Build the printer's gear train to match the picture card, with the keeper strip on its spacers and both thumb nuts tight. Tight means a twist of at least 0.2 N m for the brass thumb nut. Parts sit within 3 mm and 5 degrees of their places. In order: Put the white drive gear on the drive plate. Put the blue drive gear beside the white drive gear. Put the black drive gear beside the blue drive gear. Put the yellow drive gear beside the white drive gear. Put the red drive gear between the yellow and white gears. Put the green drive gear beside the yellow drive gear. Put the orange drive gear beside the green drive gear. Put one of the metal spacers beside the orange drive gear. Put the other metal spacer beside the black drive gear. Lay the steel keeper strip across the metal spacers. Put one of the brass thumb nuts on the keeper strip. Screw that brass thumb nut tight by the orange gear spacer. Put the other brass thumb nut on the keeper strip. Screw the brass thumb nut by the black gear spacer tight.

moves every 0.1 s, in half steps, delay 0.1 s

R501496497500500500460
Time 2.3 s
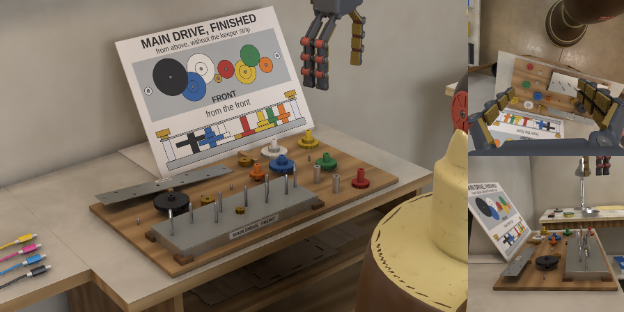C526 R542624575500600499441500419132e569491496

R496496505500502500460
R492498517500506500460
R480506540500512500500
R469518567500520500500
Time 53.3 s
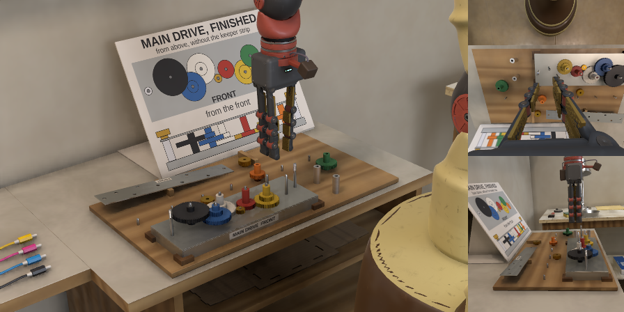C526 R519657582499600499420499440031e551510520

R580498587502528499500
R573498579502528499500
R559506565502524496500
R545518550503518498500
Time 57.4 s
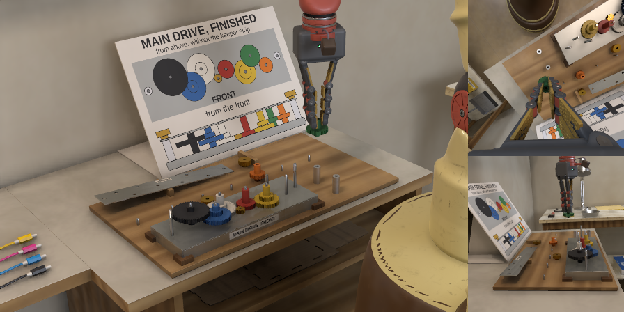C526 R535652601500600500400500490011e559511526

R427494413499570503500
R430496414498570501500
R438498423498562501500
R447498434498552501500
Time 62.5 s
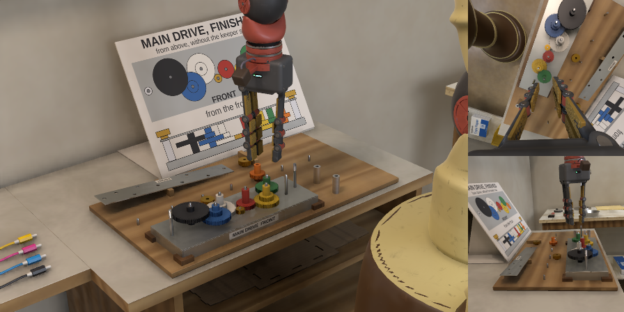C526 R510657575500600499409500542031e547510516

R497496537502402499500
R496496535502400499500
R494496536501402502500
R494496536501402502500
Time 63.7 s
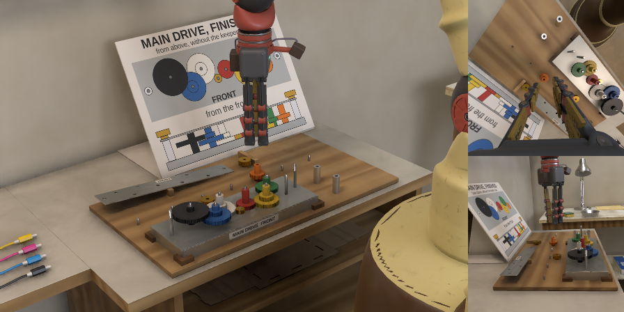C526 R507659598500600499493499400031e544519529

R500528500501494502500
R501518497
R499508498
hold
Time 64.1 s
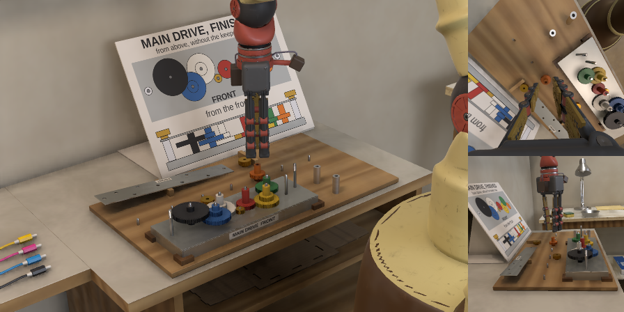C526 R507666599500600499501499400031e542523532

R501496497
hold
hold
hold
R501506497
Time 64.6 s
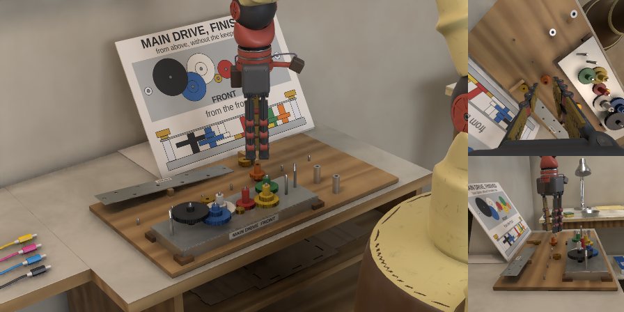C526 R507667599500600499501499400031e542523532

R502516499
R502524499
R501526497
R501524497
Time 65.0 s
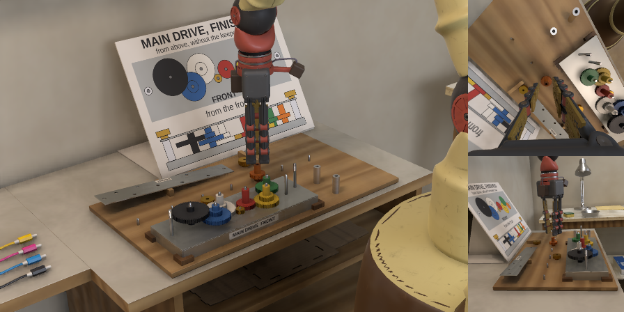C526 R507670599500600499501499400031e542525534

R501520497502500499469
R501512497
R500506496
hold
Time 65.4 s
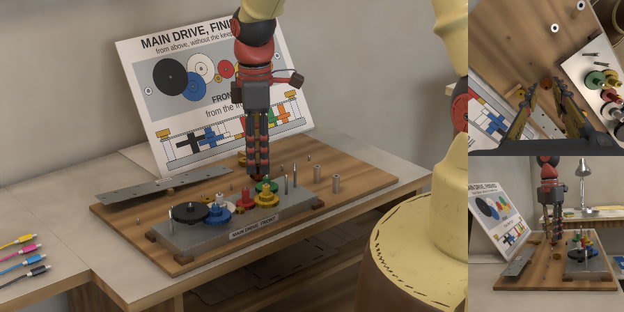C526 R507675599501600500501500400031e540528536

R501498497
hold
hold
R501484497
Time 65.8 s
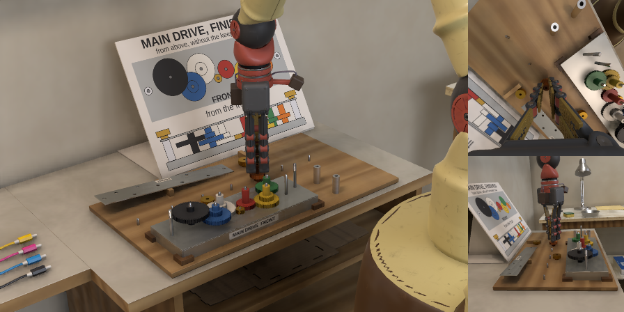C526 R507676599501600500501500400012e540528536

R501470497
R502444496
R504426488
R512414474
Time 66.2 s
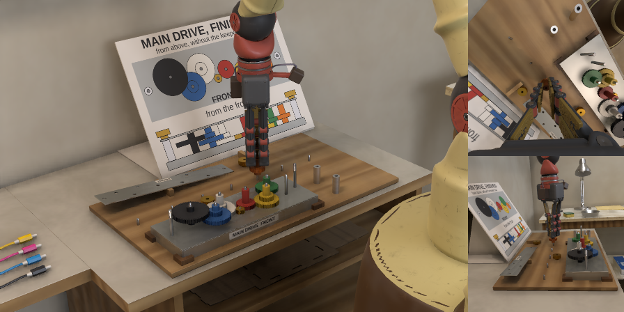C526 R507671599501600500501500400011e541525534

R521418454
R532432431
R539450412
R542472408497500499500
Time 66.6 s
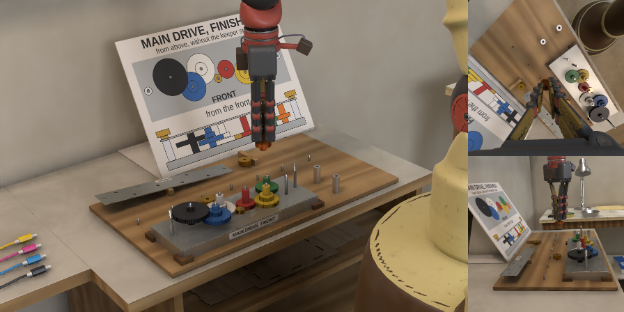C526 R511654591500600501501501400011e547512522

R537486420
R528502440
R520512460
R510522478
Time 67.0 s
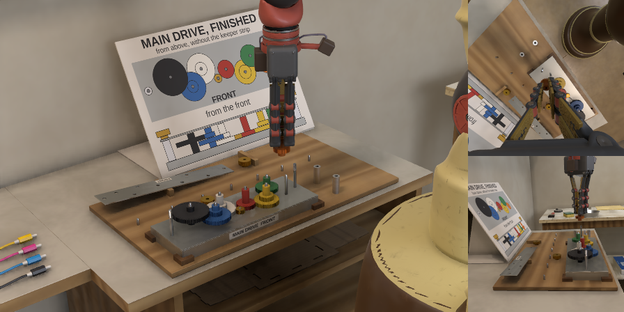C526 R518651574500600500501500400011e553505511

R504528491
R502524496
R502514499
hold
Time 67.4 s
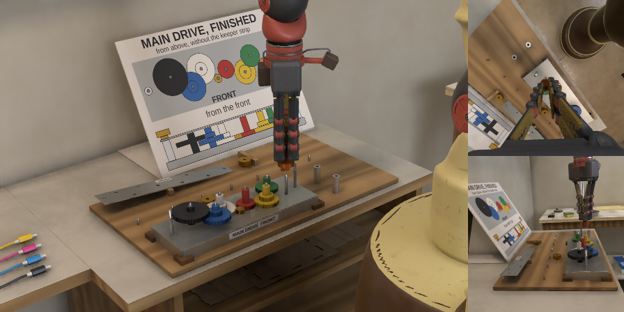C526 R519657572501600499501499400011e552507513

hold
hold
hold
R501500497
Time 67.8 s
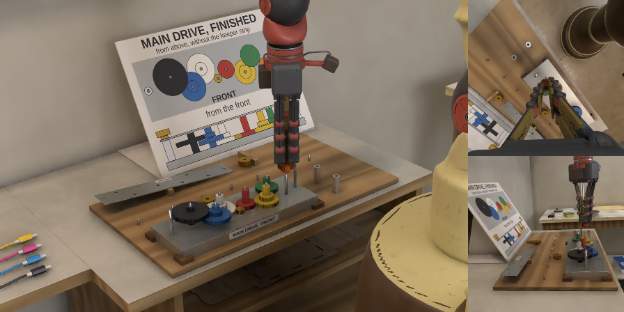C526 R519657572500600499501499400011e552507513

R502504499
R502506499
R502508499
R501508497
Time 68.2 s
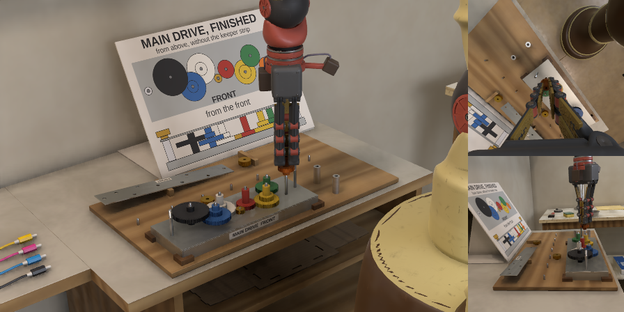C526 R519659572501600499501499400011e551508514

R501506497
R501502497
hold
hold
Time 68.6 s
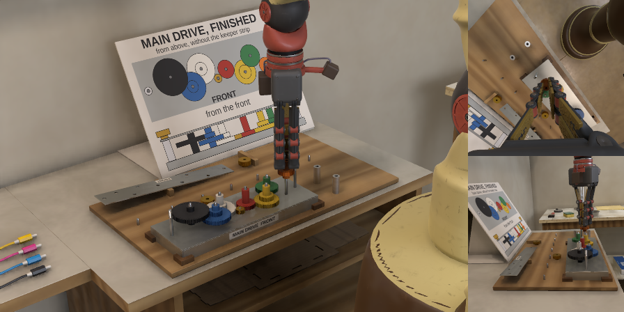C526 R519661572501600499501499400011e551509515

R501506497
R501518497
R501528497
R501530497
R501526497
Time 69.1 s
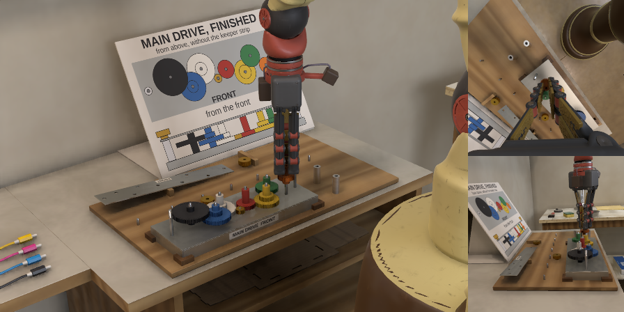C526 R519664572501600499501499400011e550511517

R501520497
R501512497
R502506499
hold
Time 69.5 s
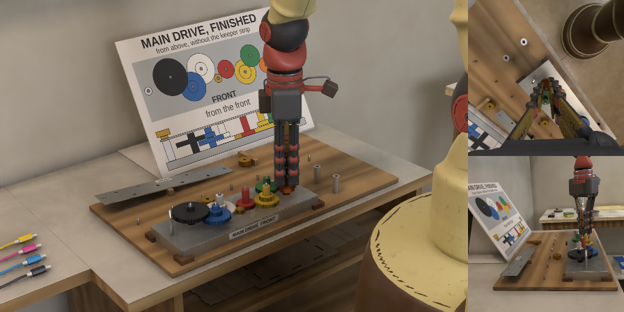C526 R519669572501600499501499400011e548513519

hold
R501500497500500500510
hold
hold
hold
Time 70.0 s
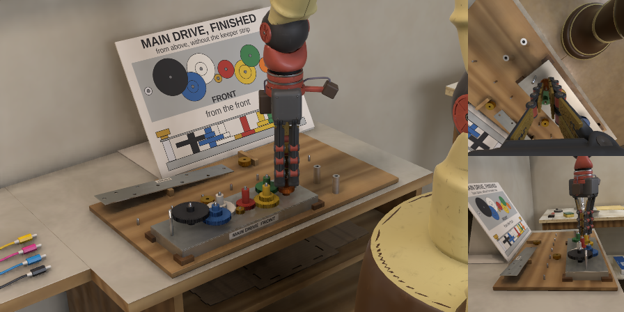C526 R519669572500600499501499400011e548514520

hold
hold
R502488499
R502476499
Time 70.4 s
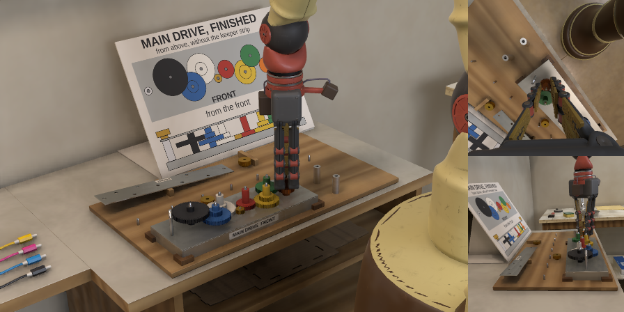C526 R519670572500600499501499400021e548514520

R501458497500500500510
R501444497
R503444498500510500500
R510458501500524500500
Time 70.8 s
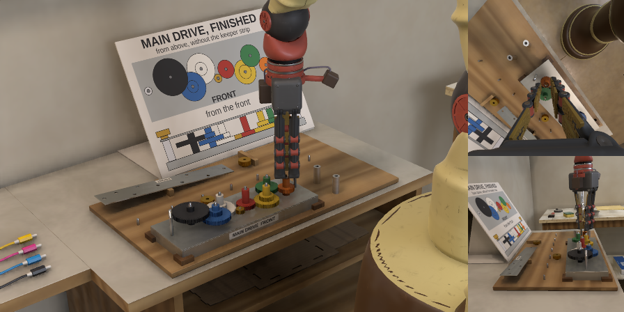C526 R519663572500600499501499400021e550510516

R518476506500546500500
R525488510500570500500
R531496511500588500500
R536498513500598500500
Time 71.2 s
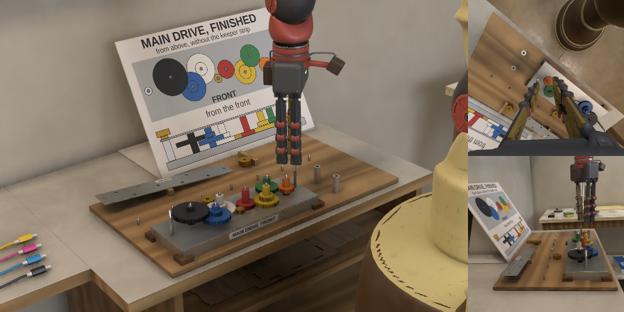C526 R522657573500600500470500405031e553507513

R537498514500600500500
R539496513500602500500
R536496513500602500500
R536496513499604498500
